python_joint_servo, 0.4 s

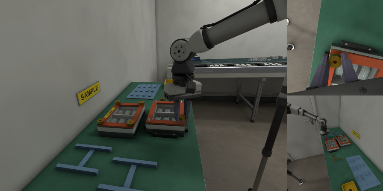R joints -58 107 111 101 -104 -67 -139, 741 110 79, 1 1 -100, 98 22 1, 24. Torso joints 682. Base. Camera 868 574 346, 0 -93 -36, -100 2 -6
arm.servo_j([-1.021, 1.870, 1.939, 1.762, -1.808, -1.164, -2.429])
arm.gripper.move(0.024)
torso.move(0.682)
base.move(0.000, 0.000, 0.000)

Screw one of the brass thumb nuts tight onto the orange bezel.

arm.servo_j([-1.013, 1.854, 1.952, 1.758, -1.791, -1.155, -2.436])
arm.gripper.move(0.000)
